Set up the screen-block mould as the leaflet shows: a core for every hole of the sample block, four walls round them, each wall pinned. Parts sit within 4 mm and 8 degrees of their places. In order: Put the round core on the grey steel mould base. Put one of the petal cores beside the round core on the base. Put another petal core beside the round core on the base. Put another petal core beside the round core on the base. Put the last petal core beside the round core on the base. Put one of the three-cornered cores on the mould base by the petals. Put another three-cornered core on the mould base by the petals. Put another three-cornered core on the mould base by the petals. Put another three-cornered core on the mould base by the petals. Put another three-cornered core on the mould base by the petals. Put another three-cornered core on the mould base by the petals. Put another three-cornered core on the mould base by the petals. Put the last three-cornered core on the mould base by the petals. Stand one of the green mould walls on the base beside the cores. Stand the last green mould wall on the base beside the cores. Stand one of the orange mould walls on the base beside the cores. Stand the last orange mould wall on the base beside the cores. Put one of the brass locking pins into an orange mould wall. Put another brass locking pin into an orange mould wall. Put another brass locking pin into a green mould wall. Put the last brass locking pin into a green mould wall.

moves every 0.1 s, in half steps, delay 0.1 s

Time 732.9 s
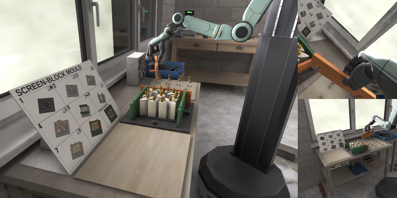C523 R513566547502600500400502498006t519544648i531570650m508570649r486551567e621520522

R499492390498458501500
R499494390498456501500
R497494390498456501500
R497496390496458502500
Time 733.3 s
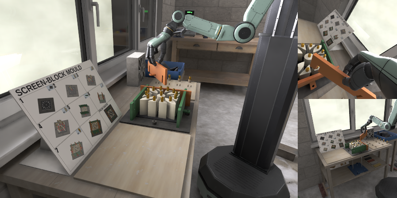C523 R512564523501600501406501466006t519544648i531570650m508570649r486551567e621521517

R499498390496458502500
R498498388498458501500
R496498389498458501500
R496496389497458499500
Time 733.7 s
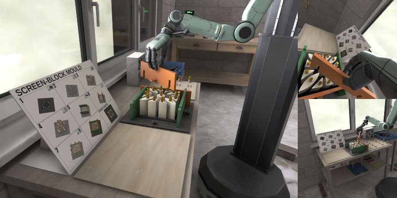C523 R512564498500600501422500438006t519544648i531570650m508570649r486551567e618520513

R496496389497456499500
R494494389498456501500
R496496393498458501500
R497498395497458499500
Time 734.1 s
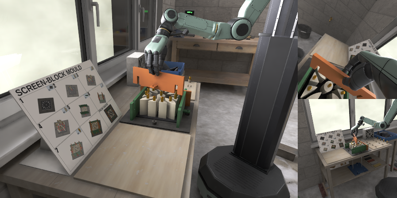C523 R511563474500600500446500416006t519544648i531570650m508570649r486551567e609516507

R495504406497464499500
R497510421498470501500
R498520444498480501500
R499526468498488501500
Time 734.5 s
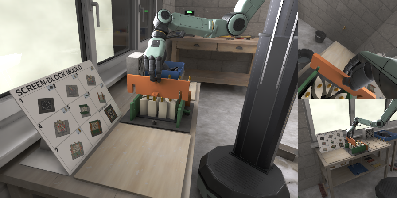C523 R510565455500600500470500405006t519544648i531570650m508570650r486551567e600511500

R501524487
R501516497
R500508500
R500502500500500500500
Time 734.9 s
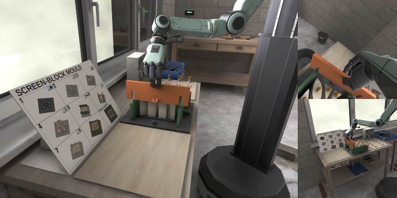C523 R510570452500600500473500404006t519544648i531570650m508570649r486551567e598509498

hold
hold
R501504502498500501500
R501510502498502501500
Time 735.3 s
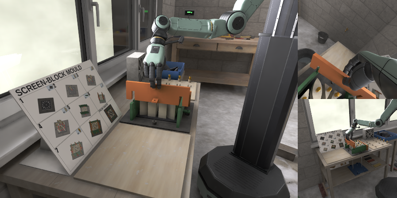C523 R510571452500600500473500404006t519544648i531570650m508570649r486551567e597509498

R501510502498502501500
R502506499
R502510499
R500516500
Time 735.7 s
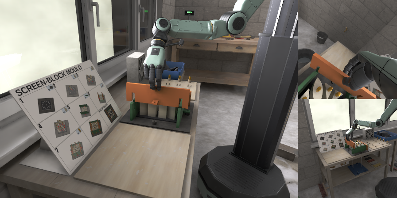C523 R510573452500600498472499404006t519544648i531570650m508570649r486551567e598509499

R500520500
R500524500
R500528500
R500528500
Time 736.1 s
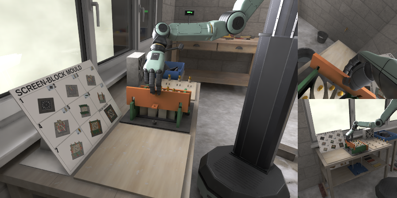C523 R510578452500600499472499404006t519544648i531570650m508570649r486551567e597509498

R500528500
R500528500
R500528500
R500528500
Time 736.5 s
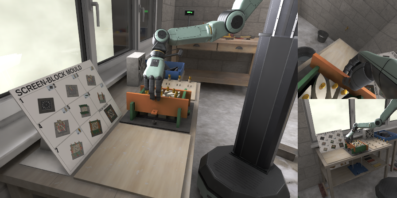C523 R510585452500600499472499404006t519544648i531570650m508570649r486551567e596508498

R500526500
R502522499
R502516499
R500512500
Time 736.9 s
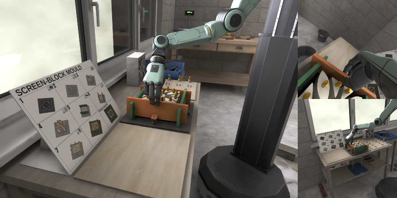C523 R510591452500600499472499404006t519544648i531570650m508570649r486551567e594506498

R500510500
R500508500
R500506500
R500504500
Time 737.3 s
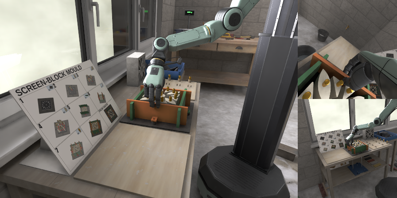C523 R510593452500600499472499404006t519544648i531570650m508570650r486551567e592505498

hold
hold
hold
R501500502t501511497i499494498m500495498
R501502502t500499500i500499500m500499500
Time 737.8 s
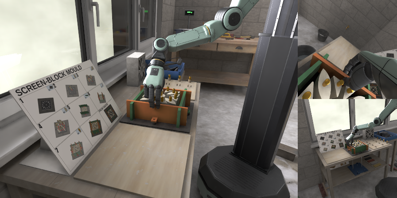C523 R510594452500600499472499404006t519544648i531570650m508570649r486551567e592505497

Ri500501500m500501500
hold
Rt500500499i500501500m500501500
R500498500t500499500i500501500m500501500
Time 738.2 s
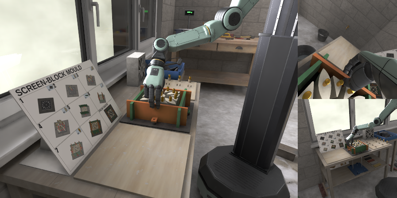C523 R510594452500600498472498404010t519542649i531571650m508571650r486551567e592505498

R500486500t500498500i500503500m500502500
R502472499t500498500
R502454499i500501500
R500442500t500498500i500499500r500499502
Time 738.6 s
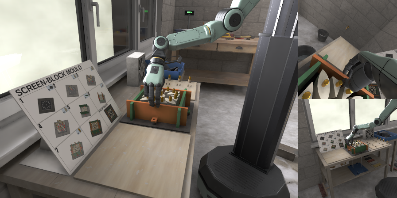C523 R510591452500600499472499404014t519541648i531574650m508573650r486551567e594506498

R500452500r500499506
R500470500r500498509
R499486498r500498508
Rr500499506
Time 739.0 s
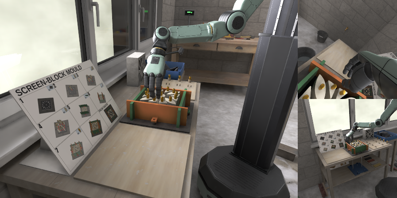C523 R510581452499600499472498404015t519539648i531573650m508574650r487550573e597509498

hold
hold
Ri499501500r500500501
Rt500494501i499508502m500496497
Rt500479503i498525504m499483483
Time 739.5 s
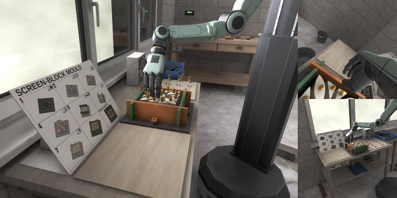C523 R510580452500600499472499404015t519539648i531573650m508574650r487549579e597508498

Rt500462502i493539501m499479462
Rt501458499i494539497m499487452
Rt501469496i494526495m501497463
Ri494512496m501500481
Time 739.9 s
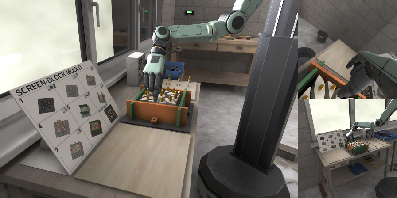C523 R510580452500600499472499404060t519503651i525613652m507552610r487549580e597508498

Ri496504498m501500492
hold
R502500504t500501501i500501500
R506500515500504500500
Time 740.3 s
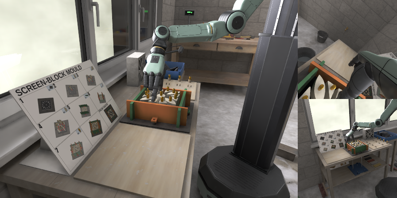C523 R510580452500600499472499404081t520487647i520622649m508553590r487549580e597508498

R511500530500510500500i500498500
R519500559500518500500t500504501i500496501
R529500588500526500500i500496501
R538500610500532500500t500510503i500490503m500500498r500500498
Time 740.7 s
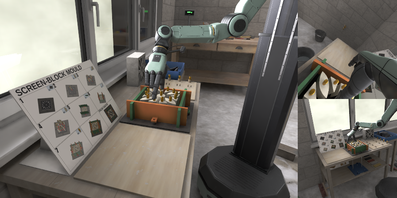C523 R512580459500600499465499406078t520489648i520620650m508553589r487549580e603513502

R542500624502536499500t499501500i499496500m500499500r500499500
R542502628502536499500t500502499i500495499m500500501r500500501
R542502628502536499500t500503499i500497498r500500501
R542502628502538499500t500507499i500497498
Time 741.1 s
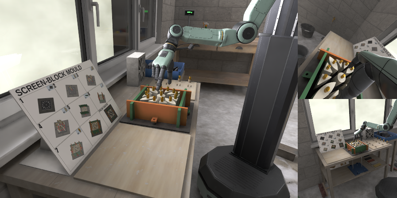C523 R521580485499600499442498418068t519495649i519612652m508552589r487548579e621521510

R542502628501538497500t500509500i500496499
R543500627501538497500t500510500i500493500
R542500628504538498500t500511500i500490500
R542506628504538498500t500511500i500489500
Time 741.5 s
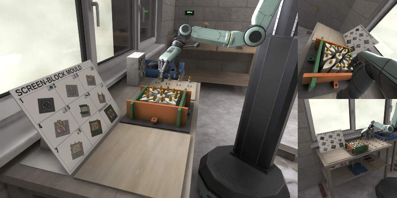C523 R530580513499600498421498438055t520505649i520606650m508553590r487548580e634525514

R542510628502538499500t500511500i500489500
R542514628502538499500t500510500i500490500
R541518626504538498500t500509500i500490500
R541522626503538497500t500509500i500490500
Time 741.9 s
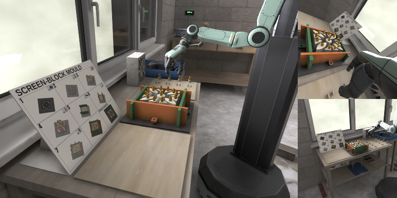C523 R540582541499600498407498463034t520519649i520592650m508553590r487548580e642526516

R541526626503538497500t500510500i501490500
R541528626504538498500t500510500i500495500
R541528626502538499500t500503500i500496500
R540530624502536499500t500503500
